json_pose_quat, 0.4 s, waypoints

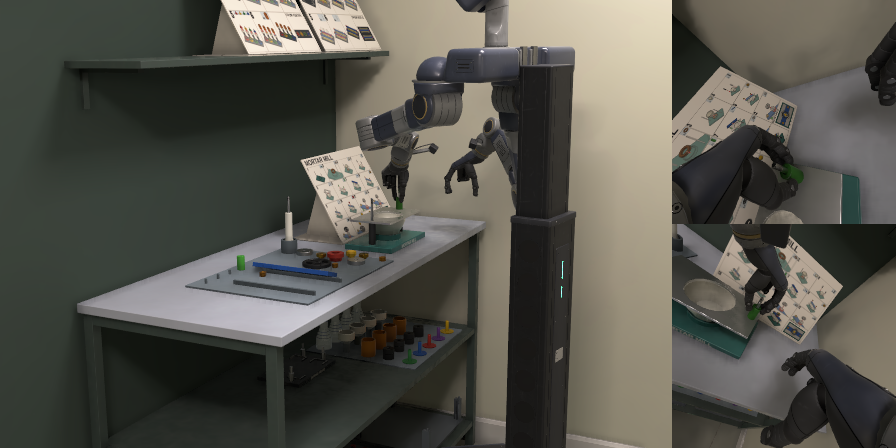R 355 -399 151, 0 0 -100, 100 0 0, 84, tips 15 -3 124, 23 96 125, 7 96 125, -10 40 66, -22 39 60. L 513 -268 134, 1 -1 -100, -76 65 -2, 20, tips 16 -27 124, 24 -61 125, 6 -63 125, -10 -43 56, -22 -41 51. Base. Camera -1113 2171 644, 60 -77 -20, -79 -61 -1
{"right": {"position": [0.355, -0.399, 0.151], "rotation": [0.000, -0.708, -0.706, 0.000], "gripper": 0.084, "thumb": [0.015, -0.003, 0.124], "index": [0.023, 0.096, 0.125], "middle": [0.007, 0.096, 0.125], "ring": [-0.010, 0.040, 0.066], "little": [-0.022, 0.039, 0.060]}, "left": {"position": [0.513, -0.268, 0.134], "rotation": [0.004, -0.420, 0.907, -0.010], "gripper": 0.020, "thumb": [0.016, -0.027, 0.124], "index": [0.024, -0.061, 0.125], "middle": [0.006, -0.063, 0.125], "ring": [-0.010, -0.043, 0.056], "little": [-0.022, -0.041, 0.051]}, "base": [0.000, 0.000, 0.000]}

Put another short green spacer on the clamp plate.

{"right": {"position": [0.355, -0.398, 0.151], "index": [0.023, 0.097, 0.125], "little": [-0.021, 0.039, 0.060]}, "left": {"position": [0.515, -0.261, 0.181], "rotation": [0.003, -0.424, 0.906, -0.009], "gripper": 0.049, "thumb": [0.015, -0.015, 0.124], "index": [0.024, -0.078, 0.125], "middle": [0.006, -0.079, 0.125], "ring": [-0.010, -0.041, 0.060], "little": [-0.022, -0.039, 0.056]}}
